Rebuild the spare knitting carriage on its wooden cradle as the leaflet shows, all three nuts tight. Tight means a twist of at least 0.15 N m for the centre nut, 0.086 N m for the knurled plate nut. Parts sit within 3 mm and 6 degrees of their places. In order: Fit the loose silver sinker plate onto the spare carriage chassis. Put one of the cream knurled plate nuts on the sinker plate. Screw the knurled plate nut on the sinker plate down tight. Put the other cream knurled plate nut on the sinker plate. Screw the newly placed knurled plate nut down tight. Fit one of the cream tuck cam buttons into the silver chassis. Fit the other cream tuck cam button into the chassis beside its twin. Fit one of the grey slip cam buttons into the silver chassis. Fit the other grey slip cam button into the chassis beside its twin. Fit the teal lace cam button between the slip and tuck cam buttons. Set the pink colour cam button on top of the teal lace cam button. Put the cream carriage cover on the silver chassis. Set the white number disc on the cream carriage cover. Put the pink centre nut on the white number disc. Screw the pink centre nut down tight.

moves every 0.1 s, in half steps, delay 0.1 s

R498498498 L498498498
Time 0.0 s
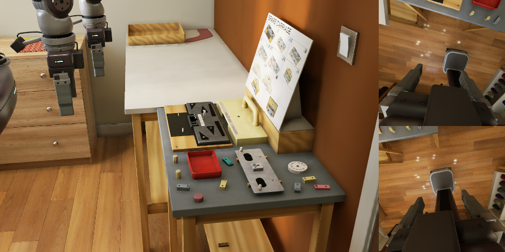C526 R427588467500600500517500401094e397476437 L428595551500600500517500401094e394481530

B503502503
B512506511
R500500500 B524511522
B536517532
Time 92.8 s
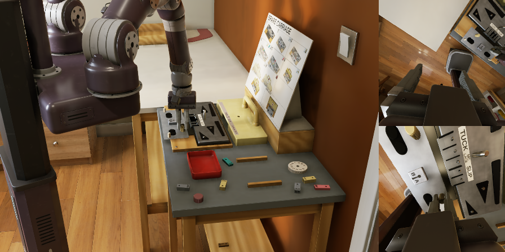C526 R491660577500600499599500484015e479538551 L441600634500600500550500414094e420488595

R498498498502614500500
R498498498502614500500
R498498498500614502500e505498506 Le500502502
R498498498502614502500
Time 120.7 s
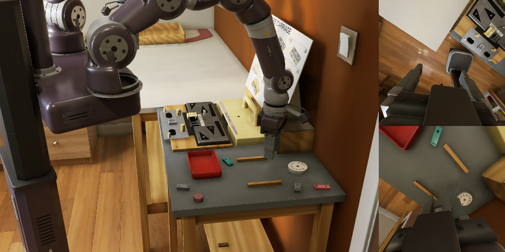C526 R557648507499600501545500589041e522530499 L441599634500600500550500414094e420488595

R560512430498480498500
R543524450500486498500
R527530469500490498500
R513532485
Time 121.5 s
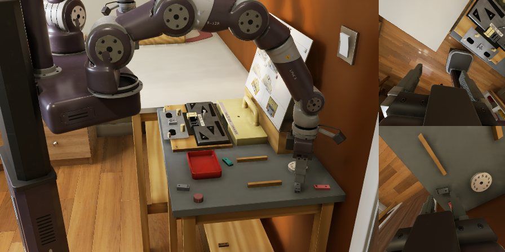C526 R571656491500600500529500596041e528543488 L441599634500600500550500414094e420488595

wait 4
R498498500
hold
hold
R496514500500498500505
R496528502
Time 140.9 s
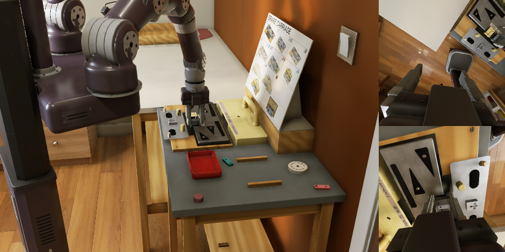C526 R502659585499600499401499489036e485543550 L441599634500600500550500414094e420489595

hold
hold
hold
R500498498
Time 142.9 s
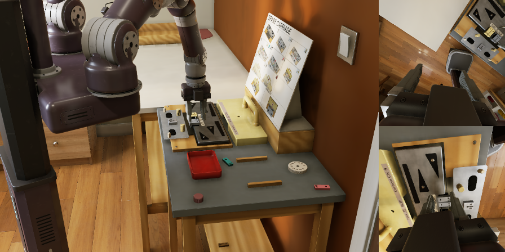C526 R503653581500600500403500475041e485537549 L441600634500600499550500414094e420489595

R543492401498406500500
R550498389498394500500
R553500382498388500500
R553500380498386500500
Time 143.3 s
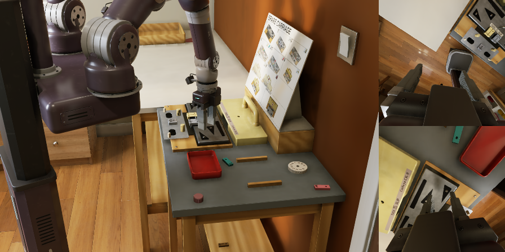C526 R512651560500600500441500419041e493530540 L441600634500600499550500414094e420489595

R549500385498392498500
R544500395500400498500
R538504410498416500500
R529512429498434500500
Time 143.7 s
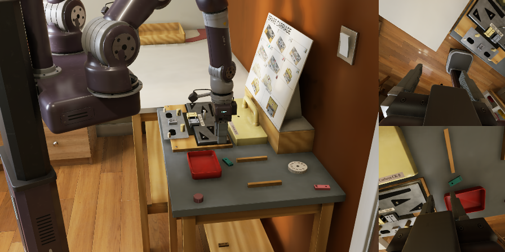C526 R522651538500600501513501401041e504527526 L441600634500600499550500414094e420489595

R521518452498454498500
R512522475498476498500
R503518490498490500500
R500508496500498500500
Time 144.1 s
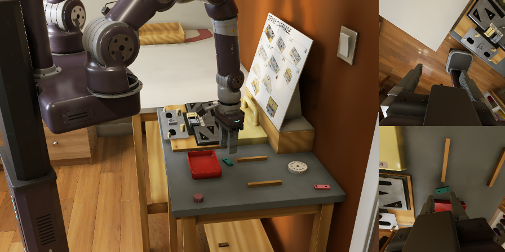C526 R525655529500600500540500408041e510529520 L441599634500600500550500414094e420489595

hold
R500498498
hold
hold
R500514498500500500511
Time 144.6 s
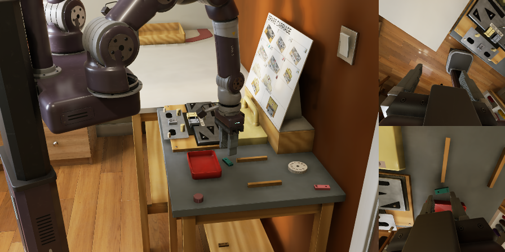C526 R525656529500600500540500408041e510530520 L441600634500600500550500414094e420489595

R502530498
R502540498
R502540498
R500534498
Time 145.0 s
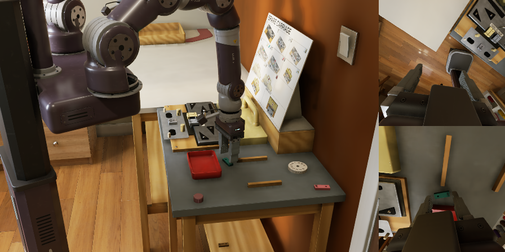C526 R526662529499600500540500408052e512535521 L441600634500600500550500414094e420489595

R498524498
R498512498
hold
hold
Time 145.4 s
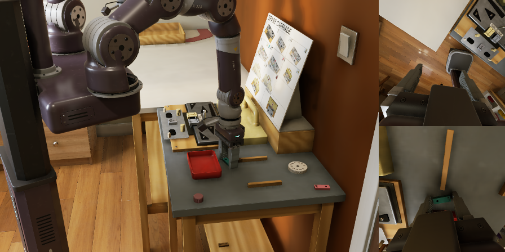C526 R526667529500600500540500408051e513541521 L441599634500600500550500414094e420489595

hold
R500498498500500500481
hold
hold
hold
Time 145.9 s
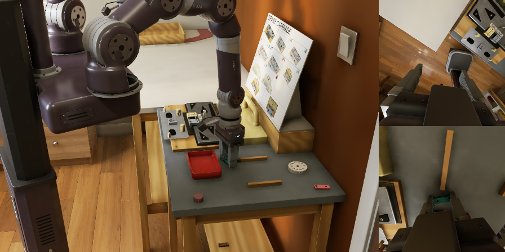C526 R526667529499600500540500408041e513541521 L441600634500600500550500414094e420489595

R498488498
R498468500
R495450507500506500500
R486444517500516500500
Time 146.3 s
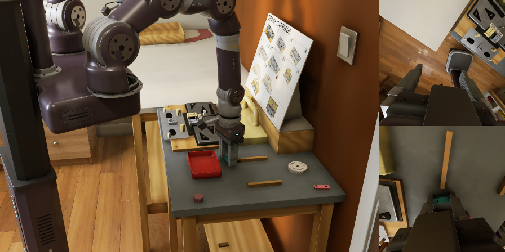C526 R526663529500600500540500408042e511535521 L441600634500600500550500414094e420489595

R475452537500532500500
R463466558500550500500
R451482579500568500500
R439492596502584502500
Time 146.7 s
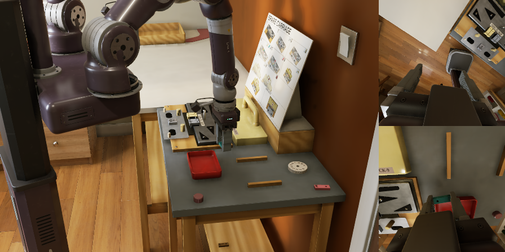C526 R521655536500600499519499402042e506529525 L441599634500600500550500414094e420489595

R434498609502594502500
R435498615502598502500
R441496618502600500500
R449494621504602500500
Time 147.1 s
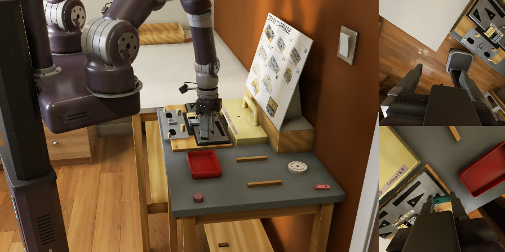C526 R509654558500600499456499410042e494531539 L441600634500600500550500414094e420489595

R461492620504596502500
R474492611504586502500
R485496594502574502500
R489504573502558500500
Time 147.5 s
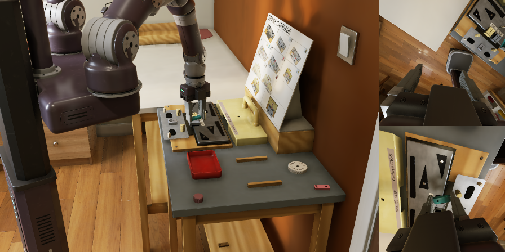C526 R502652583500600499409500458042e484536549 L441600634500600500550500414094e420489595

R493512549502540500500
R497518526502520500500
R499516510502508500500
hold
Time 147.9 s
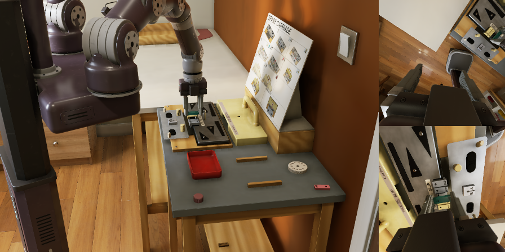C526 R500655595500600499401500488042e482545553 L441600634500600500550500414094e420489595

hold
R500500496
hold
hold
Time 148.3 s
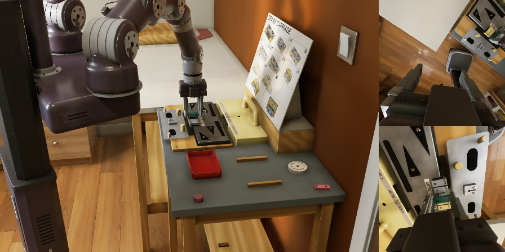C526 R500656595500600500401500489042e482546553 L441600634500600500550500414094e420489595

hold
R500504498
R500508498
R498506500
R496502504
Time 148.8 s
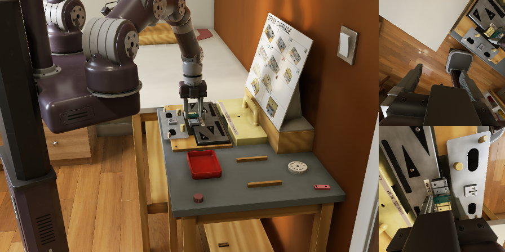C526 R500657595500600500401500489042e482547553 L441600634500600500550500414094e420489595

R496500498
R495500492
R499500492
R505498493
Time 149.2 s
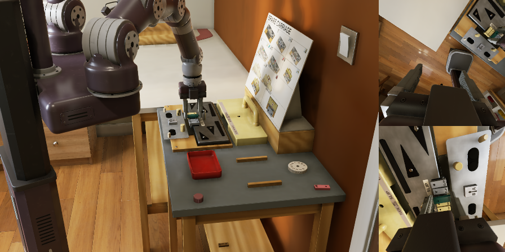C526 R500658595500600500401500489042e481547553 L441600634500600500550500414094e420489595

R506498499
R504498504
R500502504
R498504504
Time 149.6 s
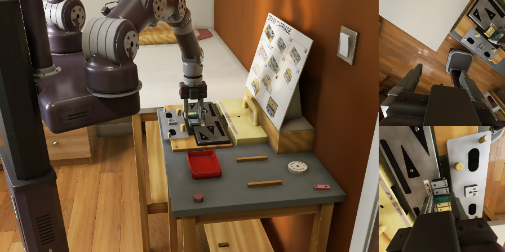C526 R500658595499600499401499489042e482548553 L441600634500600500550500414094e420489595

R498504500
R500500496
R499498492
R501498490
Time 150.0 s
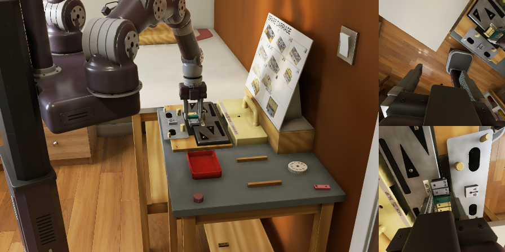C526 R500659595500600500401500489042e482548553 L441600634500600500550500414094e420489595

R501498492
R499500494
R500504496
R500510498
